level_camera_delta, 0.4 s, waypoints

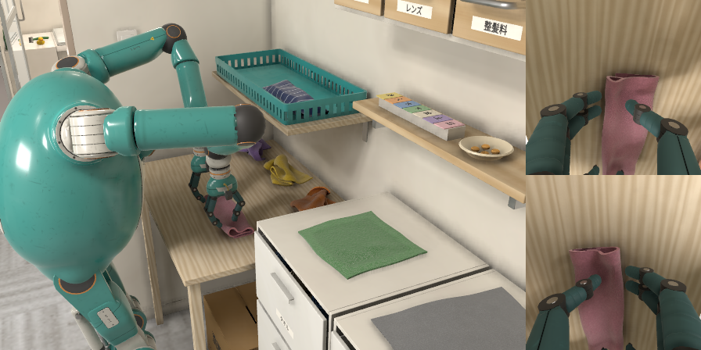R -129 820 1404, 5 100 2, -92 5 -38, 33, tips 0 -26 146, 12 24 147, -12 24 147. L -192 818 1558, 5 100 1, 92 -5 40, 33, tips 0 26 146, 12 -24 147, -12 -24 147. Base. Camera 868, -1 43 90, 100 3 0

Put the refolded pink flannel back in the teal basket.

R531497513496500511513t500493500i500508500m500508500 L532499513495500510512t500506500i500494500m500493500 B500500500
